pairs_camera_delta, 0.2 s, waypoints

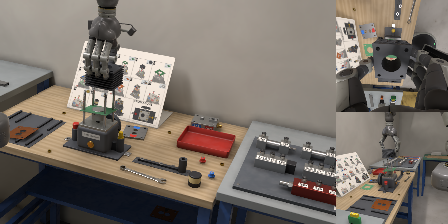R -214 -153 1613, -9 91 39, -32 35 -88, 84, tips 0 -55 176, 30 52 178, 0 52 178, -30 51 178. Base. Camera 1596, 9 -92 -39

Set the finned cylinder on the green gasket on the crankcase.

position x=-15 y=+4 z=+3 rotation rx=-0.1 ry=+0.2 rz=+0.3 grip=-15 thumb thumb_x=+0 thumb_y=+32 thumb_z=-5 index index_x=+0 index_y=-18 index_z=-2 middle middle_x=+0 middle_y=-18 middle_z=-2 ring ring_x=+0 ring_y=-19 ring_z=-2 | base forward=+0 left=+0 turn_left=+0.0
